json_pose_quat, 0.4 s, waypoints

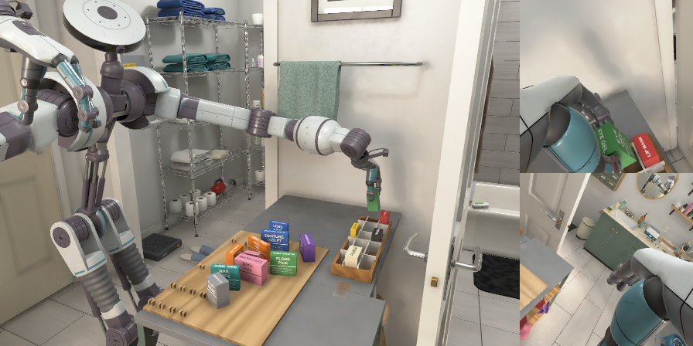R 405 -563 1391, 0 0 -100, 100 0 0, 119, tips 21 -14 152, 30 130 154, 6 130 155. L 917 366 973, 14 -3 -99, -13 -99 1, 42, tips 22 -26 153, 34 -88 154, 9 -88 154. Base. Camera 951 -1081 1490, -31 90 -29, 95 32 -1
{"right": {"position": [0.405, -0.563, 1.391], "rotation": [0.001, -0.707, -0.707, -0.001], "gripper": 0.119, "thumb": [0.021, -0.014, 0.152], "index": [0.030, 0.130, 0.154], "middle": [0.006, 0.130, 0.155]}, "left": {"position": [0.917, 0.366, 0.973], "rotation": [0.009, 0.995, -0.064, 0.072], "gripper": 0.042, "thumb": [0.022, -0.026, 0.153], "index": [0.034, -0.088, 0.154], "middle": [0.009, -0.088, 0.154]}, "base": [0.000, 0.000, 0.000]}

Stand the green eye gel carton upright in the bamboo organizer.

{"right": {"position": [0.405, -0.563, 1.390]}, "left": {"position": [0.919, 0.368, 0.941], "rotation": [0.019, 0.994, -0.075, 0.076], "gripper": 0.027, "thumb": [0.022, -0.038, 0.150], "index": [0.033, -0.082, 0.153], "middle": [0.009, -0.081, 0.153]}}
